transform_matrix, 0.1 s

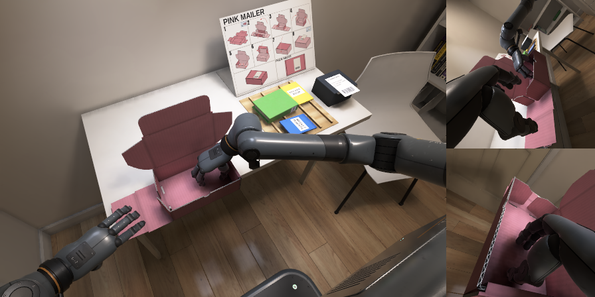R 524 74 803, 0 3 -100, 26 96 3, 46, tips 17 16 123, 26 78 125, 6 78 125, -13 40 67. L 437 364 898, 43 -24 -87, -19 92 -35, 83, tips 21 -11 124, 29 -108 123, 6 -112 122, -18 -111 118. Base. Camera 167 225 1501, 52 -28 -81, -48 -88 0
right matrix: -0.965 0.263 -0.002 0.524 0.263 0.964 0.027 0.074 0.009 0.025 -1.000 0.803; gripper: 0.046; thumb: 0.017 0.016 0.123; index: 0.026 0.078 0.125; middle: 0.006 0.078 0.125; ring: -0.013 0.040 0.067
left matrix: -0.881 -0.189 0.433 0.437 -0.316 0.917 -0.245 0.364 -0.351 -0.353 -0.867 0.898; gripper: 0.083; thumb: 0.021 -0.011 0.124; index: 0.029 -0.108 0.123; middle: 0.006 -0.112 0.122; ring: -0.018 -0.111 0.118
base: 0.000 0.000 0.000

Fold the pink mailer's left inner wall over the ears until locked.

right matrix: -0.965 0.261 0.003 0.523 0.261 0.965 0.027 0.073 0.004 0.027 -1.000 0.789; middle: 0.006 0.078 0.124
left matrix: -0.881 -0.188 0.433 0.437 -0.316 0.916 -0.245 0.364 -0.351 -0.353 -0.867 0.898; index: 0.029 -0.109 0.123; ring: -0.019 -0.111 0.118
